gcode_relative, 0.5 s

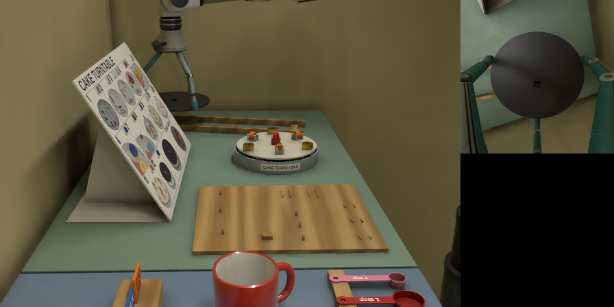R 513 -674 69, 0 -1 -100, 26 -97 1, 175, tips 0 -105 194, 91 52 194, -91 52 194. Base. Camera 928 748 459, -36 -87 -35, -92 38 -1

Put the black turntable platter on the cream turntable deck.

G91 G1 X-27.4 Y91.3 Z30.9 A0.2 B-0.3 C14.4 S174.9
